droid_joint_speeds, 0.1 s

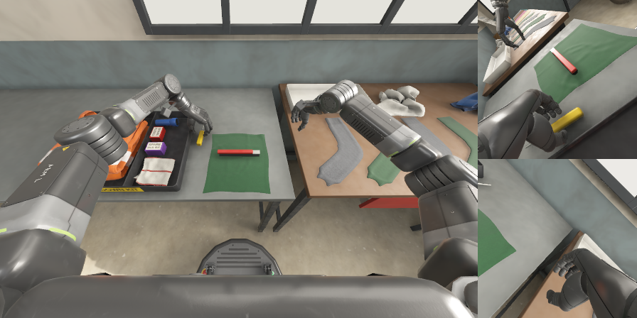R joints 64 45 -59 87 55 -64 24, 602 -247 92, 0 0 -100, 97 22 0, 36, tips 15 21 124, 21 72 125, 4 72 125, -13 73 122, -28 75 110. L joints 79 22 -81 39 107 -76 -81, 604 179 37, 1 14 -99, 5 99 14, 33, tips 15 -23 124, 21 -70 125, 4 -71 125, -13 -72 122, -28 -74 109. Torso joints 280. Base. Head 0 52. Camera 93 0 560, 57 0 -82, 0 -100 0

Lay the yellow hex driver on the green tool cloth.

[0.00, 0.00, 0.00, 0.00, 0.00, 0.00, 0.00, 0.63, 0.000, 0.000, 0.000, 0.000, 0.000, 0.000, 0.000, 0.000, 0.000, 0.000, 0.000, 0.000, 0.000, 0.000, 0.000, 0.00, 0.00, 0.00, 0.00, 0.00, 0.00, 0.00, 0.66, 0.000, 0.000, 0.000, 0.000, 0.000, 0.000, 0.000, 0.000, 0.000, 0.000, 0.000, 0.000, 0.000, 0.000, 0.000, 0.000, 0.000, 0.000, 0.00, 0.00, 0.00]
